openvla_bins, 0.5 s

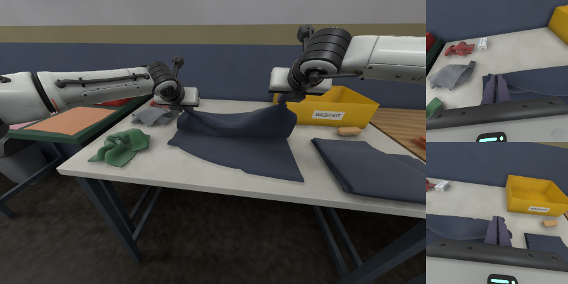R 228 -143 524, 16 2 99, 98 11 -16, 3. L -94 -129 632, 11 7 99, 99 7 -12, 7. Base. Head 0 34. Camera 372, 0 -83 -56

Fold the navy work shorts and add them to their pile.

122 169 112 162 130 122 1 122 143 120 163 139 129 15 128 128 128 128 128
